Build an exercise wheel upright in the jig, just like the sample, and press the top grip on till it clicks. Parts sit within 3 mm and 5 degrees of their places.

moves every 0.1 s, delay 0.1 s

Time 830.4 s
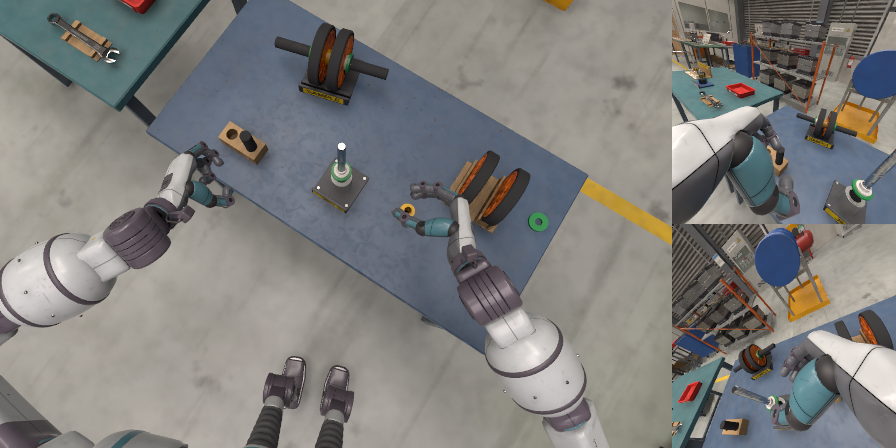C580 R538706298420542543557533575050t522523653i530593654m506593654e625715163 L441713314558579521534500406029t524476633i524408635m508446593e319688220

R479482506497502533500e497503501
R481483505496502535500e497504501
R483481505495502536500e497505501
R486480505494502538500e496506502
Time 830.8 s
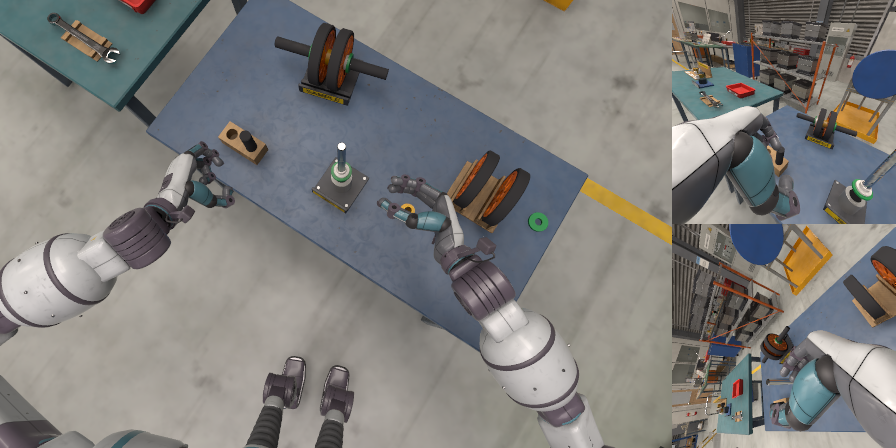C580 R529698301411505545539558571050t522523653i530593654m506593654e624717164 L441713314558579521534500406029t524476633i524408635m508446593e319688220

R490477506492502540500e495506502
R493478506491501541500e495506502
R497478507490501542500e495506503
R501479507489500543500e495507503
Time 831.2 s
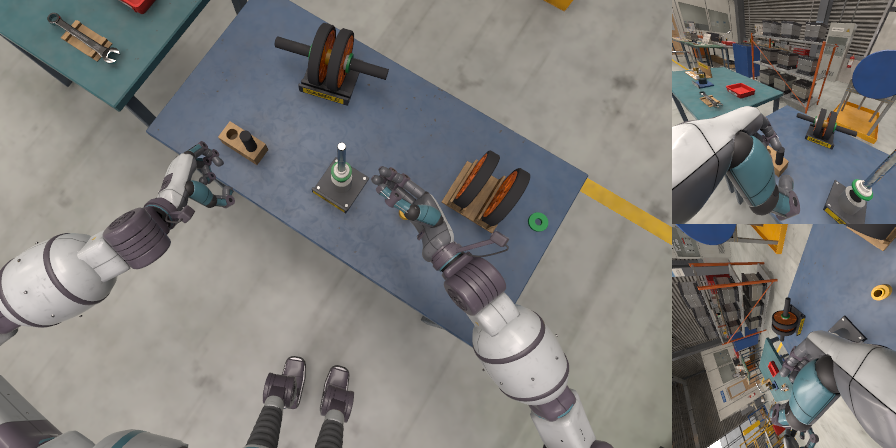C580 R524687303422462549502578563050t522523653i530593654m506593654e622720165 L441713314558579521534500406029t524476633i524408635m508446593e319688220

R505480507488499545500e494507503
R508483508488498546500e493508503
R512486509487498546500e493507503
R515489509487497547500
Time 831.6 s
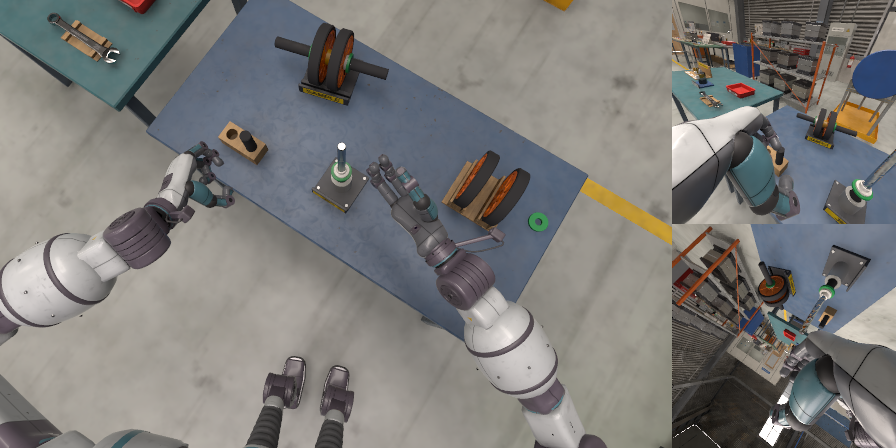C580 R527677307456432558452573549050t522523653i530593654m506593654e619723167 L441713314558579521534500406029t524476633i524408635m508446593e319688220

R517491509488495549500e494507504
R519495511488494550500e496505505
R522498512488494550500e496503506
R524502512489493550500e493506505
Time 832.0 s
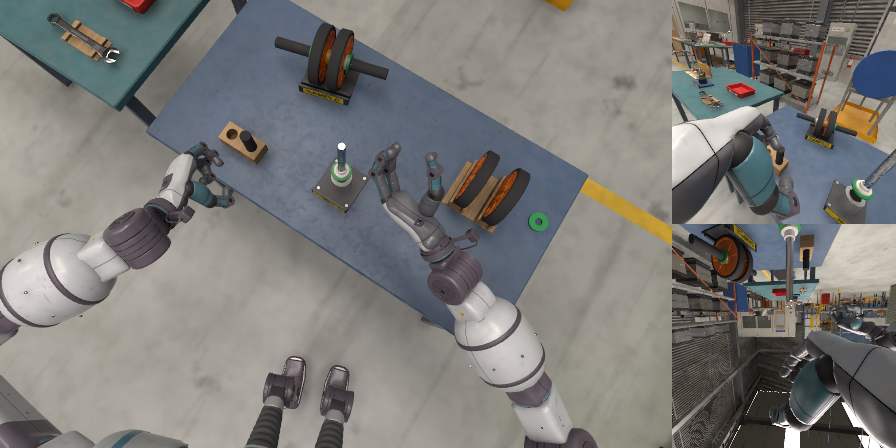C580 R536673311502429571412533534050t522523653i530593654m506594654e616726168 L441713314558579521534500406029t524476633i524408635m508446593e319688220

R525507512491493550500e492508505
R526510512492493551500e491509506
R526513512493494551500e491508507
R526517512495495551500e490508508
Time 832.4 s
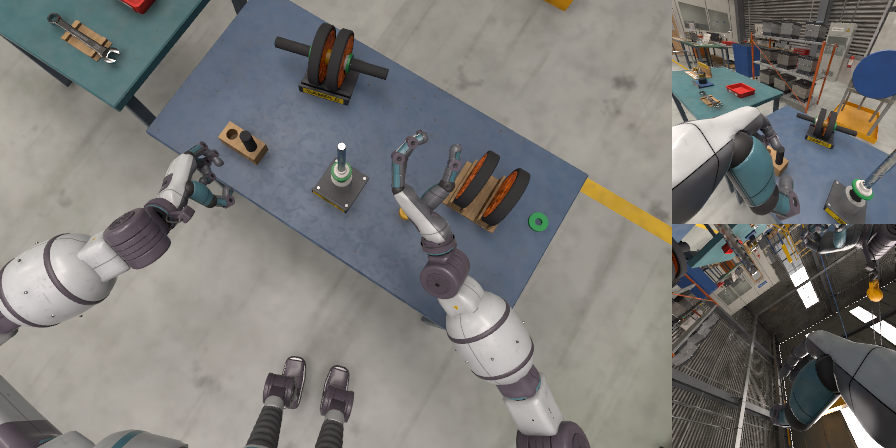C580 R548676317537456582408470525050t522523653i530593654m506594654e613729170 L441713314558579521534500406029t524476633i524408635m508446593e319688220

R526521511497496551500e490508508
R525525510498496550500e490509508
R524527509500498549500e490509508
R524529508502500547500e489508509
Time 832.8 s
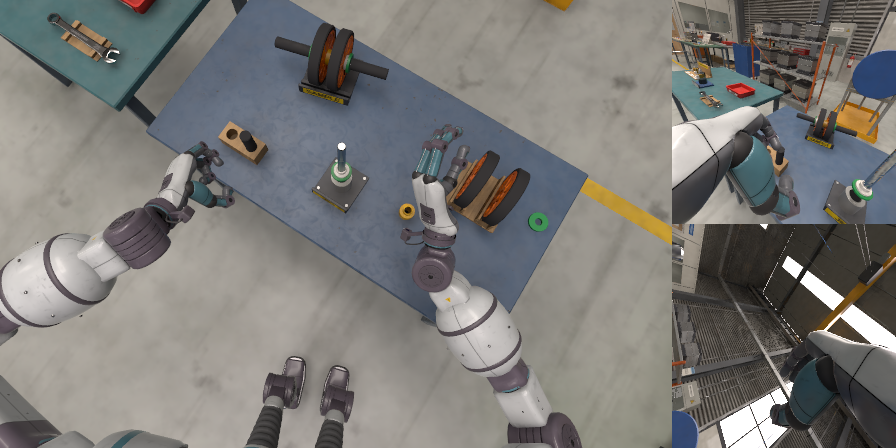C580 R559686322549494587449417523050t522523653i530593654m506594654e610732173 L441713314558579521534500406029t524476633i524408635m508446593e319688220

R523530505503501546500e489507509
R521533503504503544500e489508508
R519535501504505542500e489508509
R518534500505507540500e490507510
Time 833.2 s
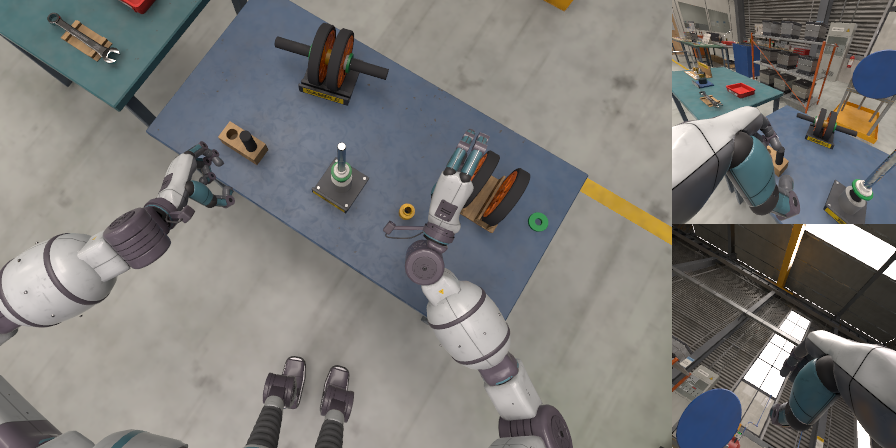C580 R570702324541525588519404519050t522523653i530593654m506594654e605735177 L441713314558579521534500406029t524476633i524408635m508446593e319688220

R517536497506509538500e490506509
R515536495506510535500e490506509
R512535493506511532500e490505509
R511535491506512530500e490506509
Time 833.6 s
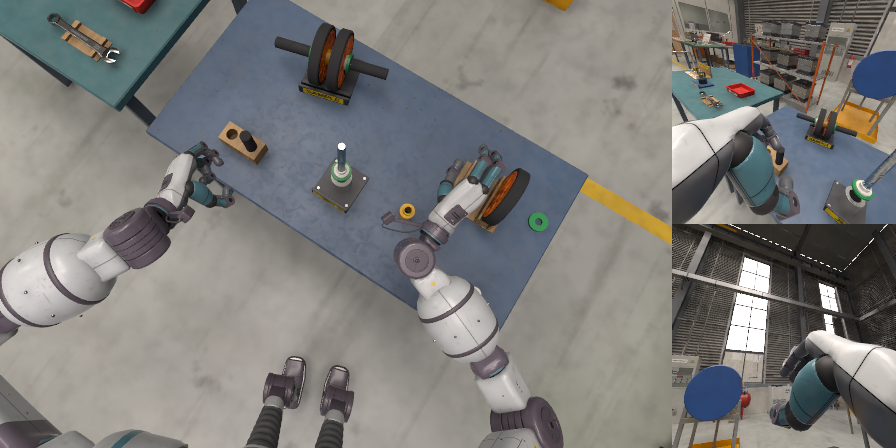C580 R575715323535536586562422508050t522523653i530593654m506594654e603736179 L441713314558579521534500406029t524476633i524408635m508446593e319688220

R509533490506514527500e490505510
R508532489505514525500e491505510
R506530488505514522500e492504509
R505528487505514520500e492503509
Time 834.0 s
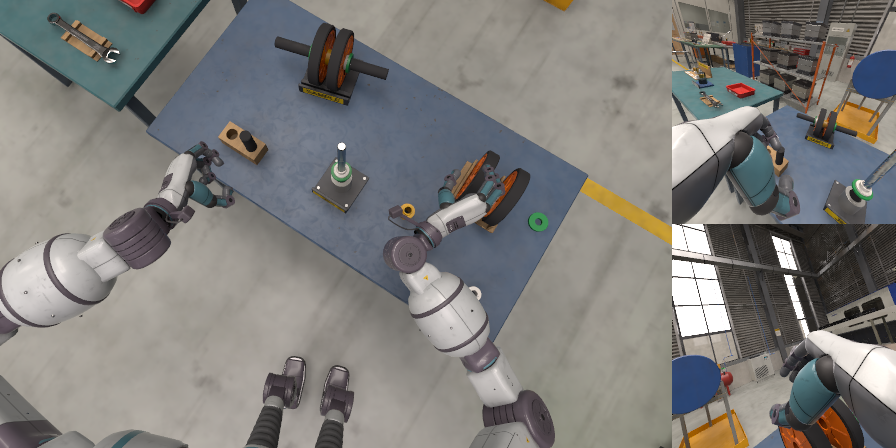C580 R580729319533542584587453489050t522523653i530593654m506594654e600738182 L441713314558579521534500406029t524476633i524408635m508446593e319688220

R503525487504514518500e492503509
R502523487503514515500e493502509
R501522487503513513500e493503508
R500518488503512511500e494502507
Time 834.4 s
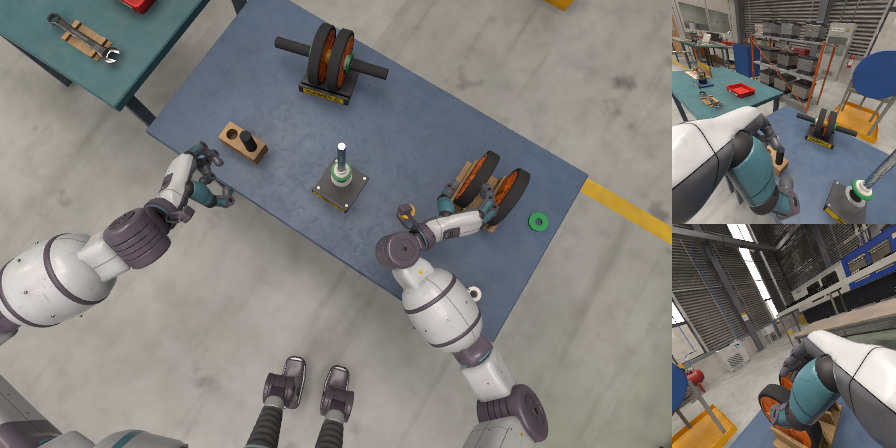C580 R582740313538546581593478469050t522523653i530593654m506594654e597740185 L441713314558579521534500406029t524476633i524408635m508446593e319688220

R499516488502511510500e494502506
R499513489501510508500e495501506
R499512490501509507500e496501505
R499510492501507506500e497501504
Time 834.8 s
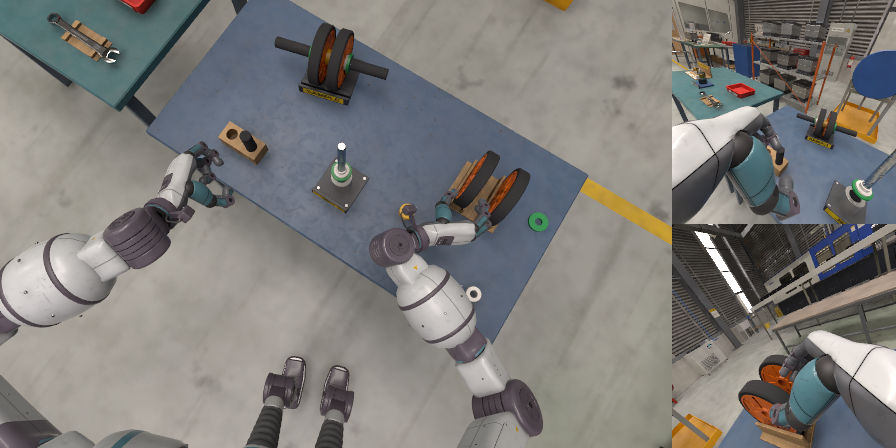C580 R582747308544548576589493454050t522523653i530593654m506594654e595740187 L441713314558579521534500406029t524476633i524408635m508446593e319688220

R500507494501506504500e498501503
R500505495500505503500e498500503
R499504496500503502500e498500502
Re499500501
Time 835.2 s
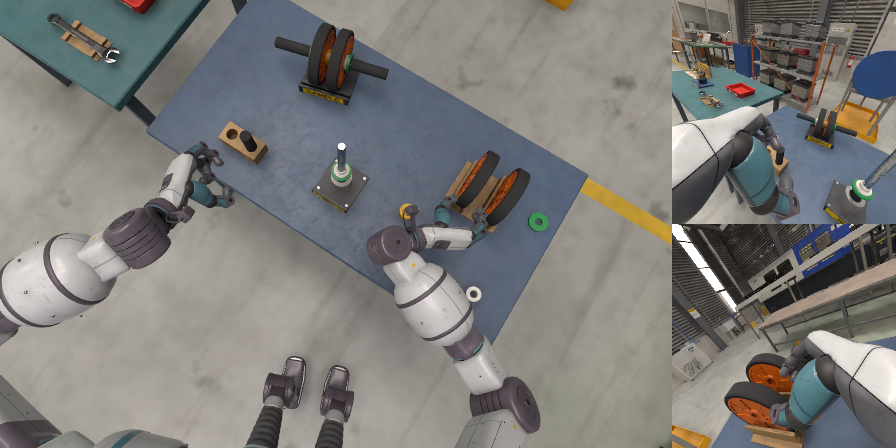C580 R582750305547550573584499446050t522523653i530593654m506594654e594741188 L441713314558579521534500406029t524476633i524408635m508446593e319688220

hold
hold
hold
hold
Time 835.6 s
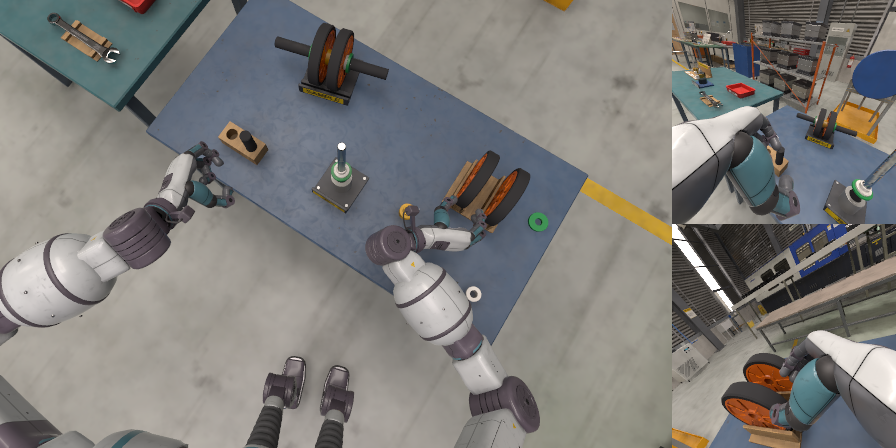C580 R582751304547550573584500445050t522523653i530593654m506594654e594741188 L441713314558579521534500406029t524476633i524408635m508446593e319688220

R502503504
R505506509e491506500
R508510514e484511500
R509512517e481513500
R510512518e479513501
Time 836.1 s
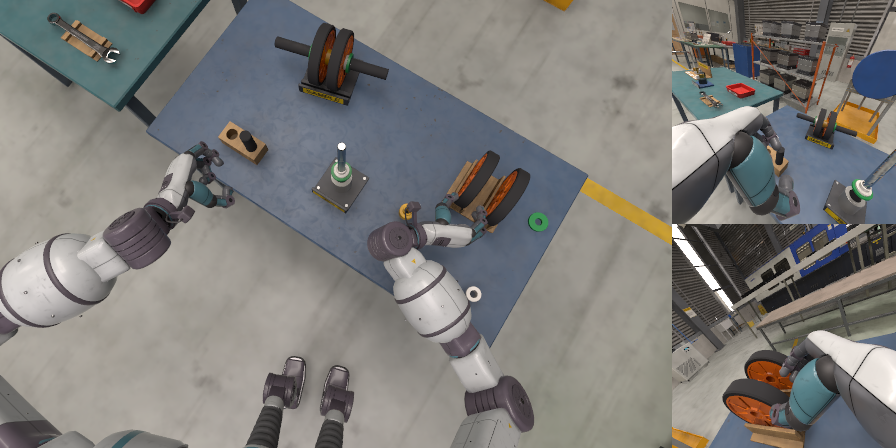C580 R583753308547550572584500445050t522523653i530593654m506594654e590743188 L441713314558579521534500406029t524476633i524408635m508446593e319688220

R509511517e479513501
R507510513e482510501
R506507510e487507501
Re493504500
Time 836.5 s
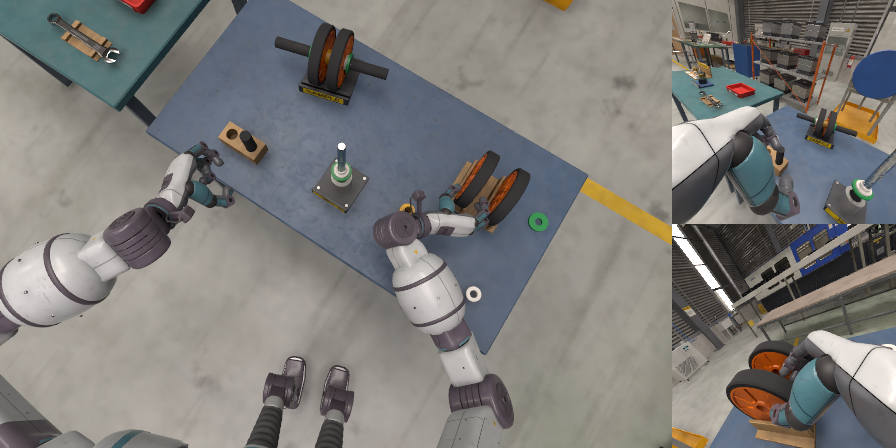C580 R587758315547550572584500445050t522523653i530593654m506594654e582748189 L441713314558579521534500406029t524476633i524408635m508446593e319688220

R501502501500500500500
hold
Rt500501500i500499500m500499500
Rt500504500i500495500m500495500e496502499
